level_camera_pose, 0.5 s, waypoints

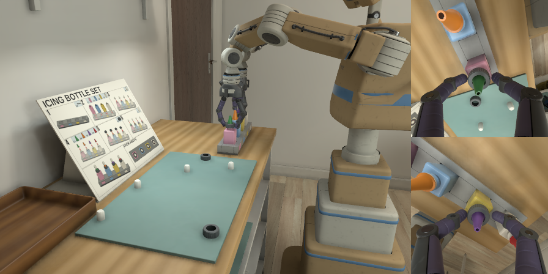R 138 316 1323, 1 100 0, -30 0 95, 39, tips 0 -28 146, 0 28 146. L 91 317 1153, 1 100 0, 82 -1 -58, 38, tips 0 28 146, 0 -27 146. Base. Camera 425, 0 30 95, 100 0 0
R534579581501600500470500595039t500500500i500500500 L523579538501600500582499442038t500500500i500500500 B500500500

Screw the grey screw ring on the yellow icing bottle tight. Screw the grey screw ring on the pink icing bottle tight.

R534579581500600500502500600022t500510498i500488497 L523579538500600500559500420021t500491498i500512497
